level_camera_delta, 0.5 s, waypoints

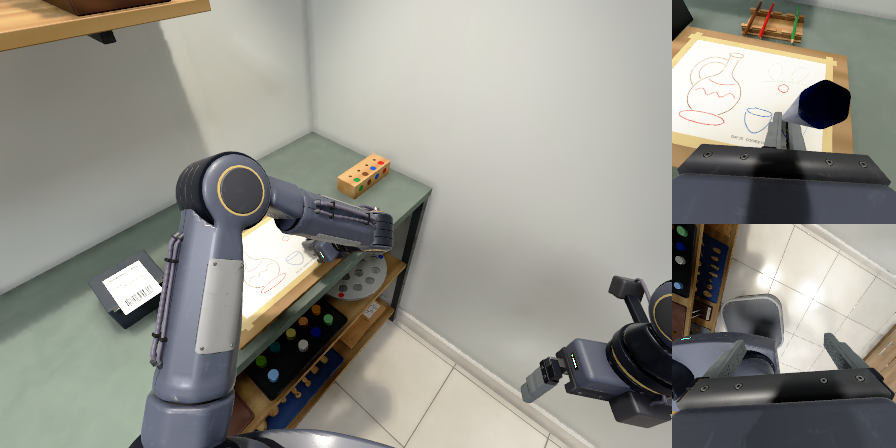R 320 462 128, 0 100 0, 98 0 -20, 110. L -67 587 519, -65 63 43, 56 0 83, 6. Base. Camera 627, 0 71 71, 100 0 0

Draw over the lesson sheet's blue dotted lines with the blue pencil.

R500500500 L512502508499501498494 B500500500
